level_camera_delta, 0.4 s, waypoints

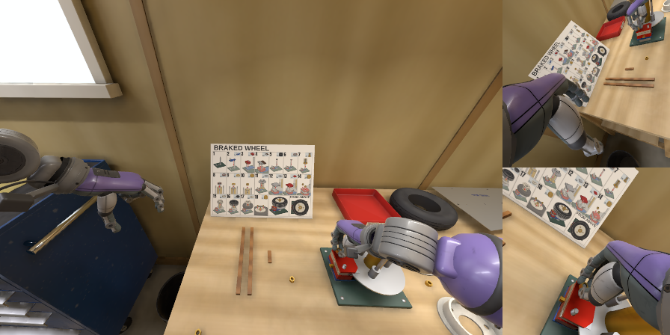R 253 457 275, -1 100 0, 5 0 100, 3, tips 14 37 123, 25 56 125, 6 55 125, -10 43 56. L -263 306 268, 0 100 0, -72 0 -69, 75, tips 15 -2 125, 24 -92 126, 7 -92 126, -10 -40 66. Base. Head 1 33. Camera 1374, 0 54 84, 100 0 0

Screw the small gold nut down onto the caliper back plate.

R500499501501518500497t502511496i498493498m500495498r500501499 L500500500500500500499i500500500m500500500r500500499 B500500500 E501499
